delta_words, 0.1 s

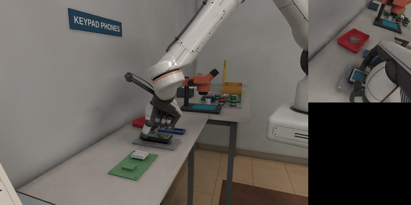R -23 279 730, -34 93 14, 39 0 92, 20, tips 25 38 154, 24 94 156, 9 64 89, -15 61 80, -31 59 72. Base. Camera 1070, 0 21 98, 100 2 0

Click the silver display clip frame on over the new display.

R down 12 tipaway 0 close 15t501516495i503484494m500500500r500501500l501500500 B500500500
